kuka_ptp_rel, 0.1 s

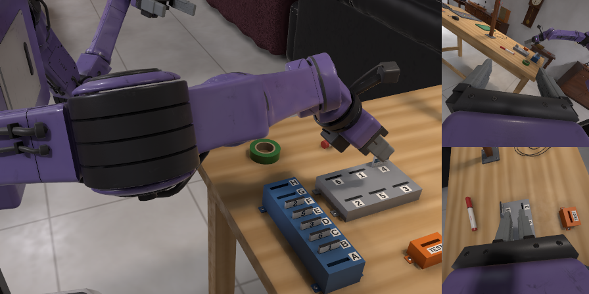R joints 114 31 57 89 -98 -46 -107, 695 -124 107, 70 15 -70, 21 -98 0, 16. L joints 13 17 -122 107 43 143 -94, 410 437 166, 61 -79 -7, -76 -61 22, 94. Torso joints 661. Camera 330 -683 547, 14 80 -58, 99 -17 1

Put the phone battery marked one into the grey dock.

R: PTP_REL {A1 1.58, A2 4.57, A3 -1.05, A4 4.49, A5 -1.49, A6 -0.46, A7 0.05}
L: PTP_REL {A1 -0.07, A2 -0.04, A3 0.00, A4 -0.01, A5 0.01, A6 -0.03, A7 -0.08}
